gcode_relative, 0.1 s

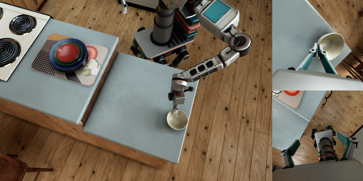R 416 52 365, 0 0 -100, 0 -100 0, 144. L 353 714 50, 9 29 -95, 29 91 31, 3. Camera 762 1001 1288, -18 -38 -91, -90 44 0

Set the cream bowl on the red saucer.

T1 G91 G1 X0.0 Y0.0 Z0.0 A0.0 B0.0 C0.0 S144.0
T2 G91 G1 X0.0 Y0.0 Z3.0 A0.0 B0.0 C0.0 S0.0
